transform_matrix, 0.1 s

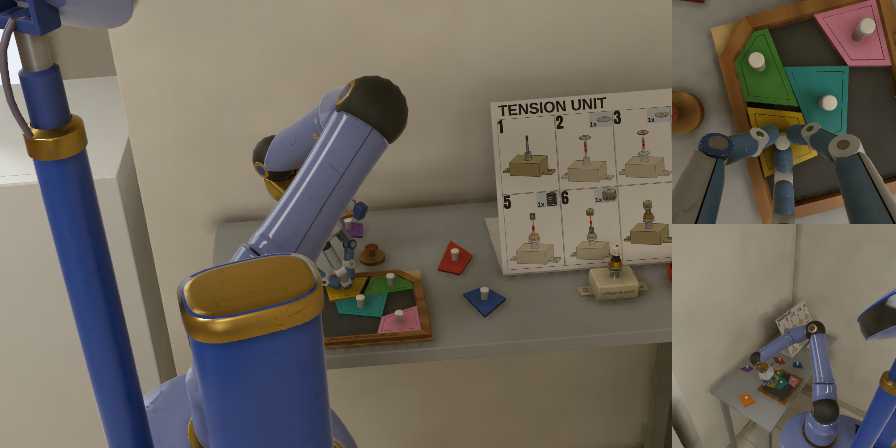R 384 -240 33, -19 -34 -92, -53 83 -19, 11, tips 0 -14 146, 11 5 146, -12 6 146. Camera -951 113 994, 82 -22 -52, -29 -95 -7
matrix: -0.827 -0.531 -0.186 0.384 -0.454 0.825 -0.336 -0.240 0.332 -0.193 -0.923 0.033; gripper: 0.011; thumb: 0.000 -0.014 0.146; index: 0.011 0.005 0.146; middle: -0.012 0.006 0.146

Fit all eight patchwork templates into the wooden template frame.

matrix: -0.826 -0.532 -0.186 0.383 -0.455 0.825 -0.336 -0.245 0.332 -0.194 -0.923 0.032; gripper: 0.000; thumb: 0.001 -0.010 0.144; index: 0.006 0.002 0.144; middle: -0.007 0.003 0.144
